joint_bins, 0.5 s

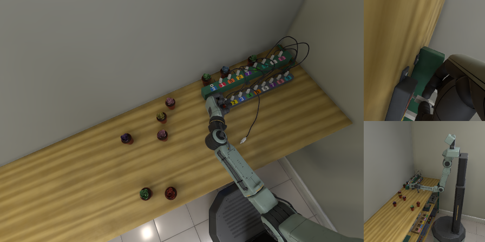R joints -7 5 91 -62 -47 -13, 665 -121 53, 25 -91 -33, 96 27 -2, 0, tips 22 42 129, 25 66 131, 9 54 76, -14 52 68. Torso joints 691. Base. Camera 347 191 840, 38 -8 -92, -45 -88 -11

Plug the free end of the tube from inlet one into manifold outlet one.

127 127 120 120 131 140 0 128 130 126 128 128 129 128 128 128 128 128 128 128 128 128 128
